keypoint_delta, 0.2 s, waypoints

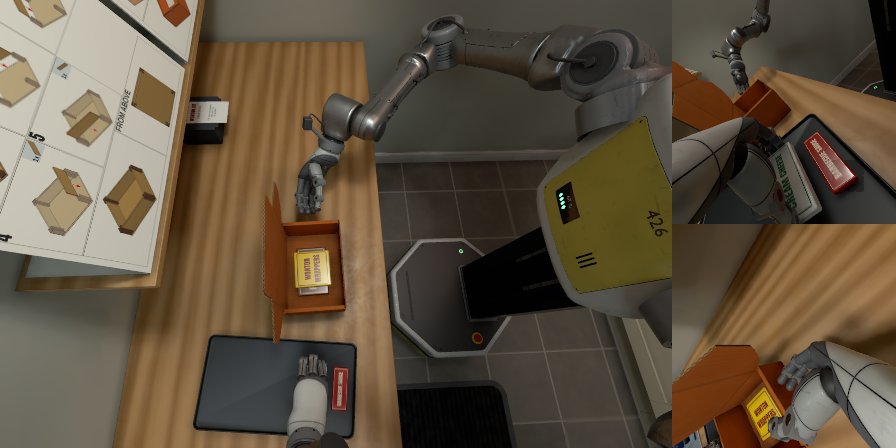R -45 706 302, -2 23 -97, -52 83 20, 47, tips 13 19 134, 25 82 136, 6 82 136, -11 83 132. L -28 775 -110, -9 100 2, -6 2 -100, 96, tips 9 9 133, 25 -102 135, 7 -103 135, -11 -104 131. Base. Camera 814, 3 94 34, 100 -3 0

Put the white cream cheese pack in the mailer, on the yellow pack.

R500500500503496499498504500t500500500i500500500m500500500 L499466523501500514498500484t500470504i499517501m499510500r500502500 B500500500
